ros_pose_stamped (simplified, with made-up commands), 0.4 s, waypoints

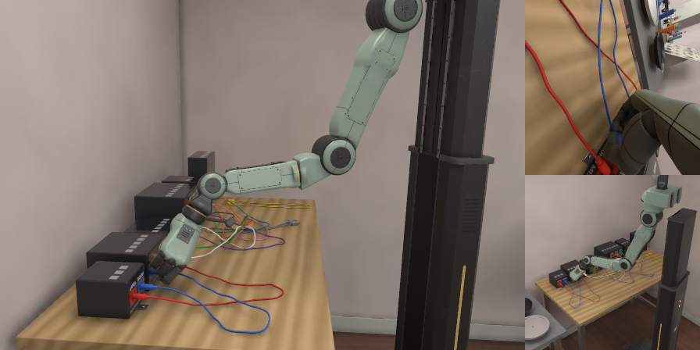R 693 59 32, 49 -38 -78, 26 92 -29, 0, tips 22 45 128, 25 63 130, 8 54 76, -14 52 68. Base. Camera 645 1164 525, -18 -96 -20, -98 18 1
pose: {position: {x: 0.6931, y: 0.0591, z: 0.0323}, orientation: {x: 0.083, y: 0.940, z: -0.179, w: 0.277}}
gripper: {position: 0.0000}
thumb: {thumb_x: 0.0225, thumb_y: 0.0447, thumb_z: 0.1279}
index: {index_x: 0.0252, index_y: 0.0634, index_z: 0.1301}
middle: {middle_x: 0.0084, middle_y: 0.0537, middle_z: 0.0759}
ring: {ring_x: -0.0137, ring_y: 0.0519, ring_z: 0.0677}
base: {forward: 0.0000, left: 0.0000, turn_left: 0.000}

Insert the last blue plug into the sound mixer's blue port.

pose: {position: {x: 0.6934, y: 0.0589, z: 0.0330}, orientation: {x: 0.084, y: 0.941, z: -0.178, w: 0.277}}
gripper: {position: 0.0053}
thumb: {thumb_x: 0.0225, thumb_y: 0.0356, thumb_z: 0.1299}
index: {index_x: 0.0232, index_y: 0.0765, index_z: 0.1302}
middle: {middle_x: 0.0084, middle_y: 0.0507, middle_z: 0.0864}
ring: {ring_x: -0.0137, ring_y: 0.0476, ring_z: 0.0771}
base: {forward: -0.0002, left: 0.0000, turn_left: 0.000}
